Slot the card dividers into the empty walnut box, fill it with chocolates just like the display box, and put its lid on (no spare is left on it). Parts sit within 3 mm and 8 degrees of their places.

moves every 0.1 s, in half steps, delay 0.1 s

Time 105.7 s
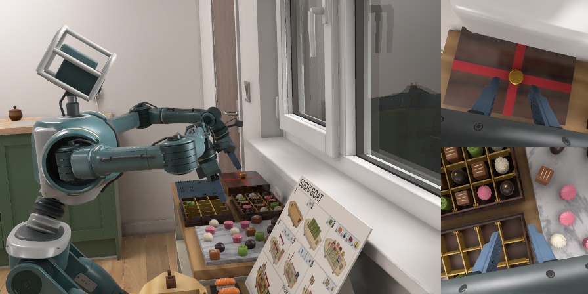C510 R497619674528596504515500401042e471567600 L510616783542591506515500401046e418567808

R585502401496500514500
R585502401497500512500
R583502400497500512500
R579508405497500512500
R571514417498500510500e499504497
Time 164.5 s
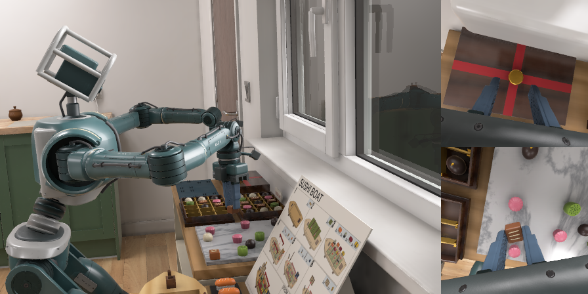C510 R500618651501600496558496419025e465570587 L510616783541591506515500401046e418567808

R428500605502532501500
R428500605502532501500
R428500606502530501500
R428500605502530501500e521490591
R432506595504530502500e513490588
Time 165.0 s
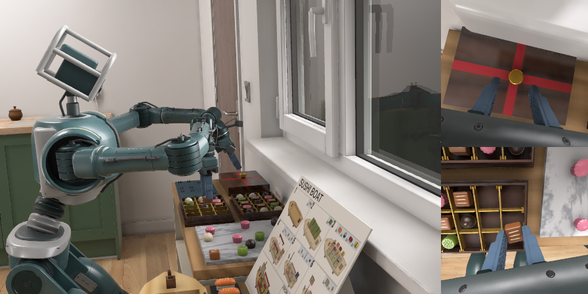C510 R479618683500600496530496405025e475569613 L510616783541591506515500401046e418566808

R442514582502528501500
R465524553502516501500
R486528524
R496520505
hold
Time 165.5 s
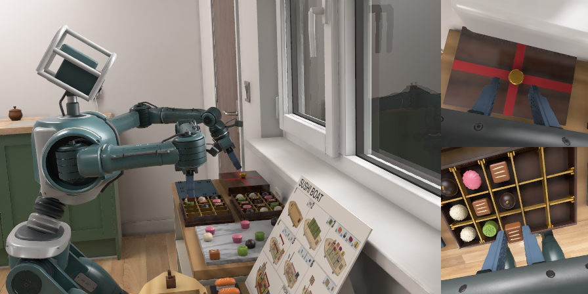C510 R469622697499600497515497401025e476570625 L510616783541591506515500401046e418566808

hold
hold
R502514501
R500528500
R500530500
